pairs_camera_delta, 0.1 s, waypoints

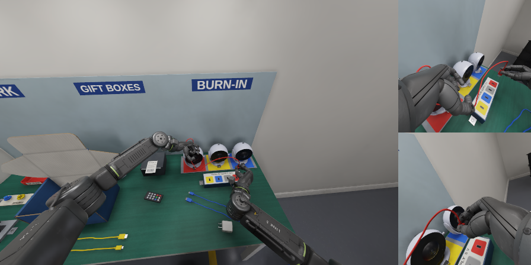R 187 166 631, -21 -31 93, 96 -25 14, 2, tips 13 31 104, 20 45 105, 4 45 105, -9 36 47, -18 35 43. L -12 119 644, 61 79 12, -51 50 -71, 15, tips 14 -20 91, 14 -59 91, 5 -37 62, -8 -34 55, -18 -33 50. Base. Camera 1461, 0 -78 -63

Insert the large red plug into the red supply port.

R: position x=+10 y=+9 z=+13 rotation rx=-2.1 ry=+8.0 rz=+5.2 grip=-2 thumb thumb_x=+2 thumb_y=+15 thumb_z=-6 index index_x=-2 index_y=-8 index_z=-3 middle middle_x=+0 middle_y=-8 middle_z=-4 ring ring_x=+1 ring_y=-1 ring_z=+1 little little_x=+0 little_y=+0 little_z=+0 | L: position x=-2 y=+4 z=+8 rotation rx=-1.6 ry=+1.6 rz=-1.9 grip=-1 thumb thumb_x=+1 thumb_y=+1 thumb_z=+0 index index_x=-1 index_y=+0 index_z=+0 middle middle_x=+0 middle_y=+0 middle_z=-1 little little_x=+0 little_y=+0 little_z=+0 | base forward=+0 left=+0 turn_left=+0.0
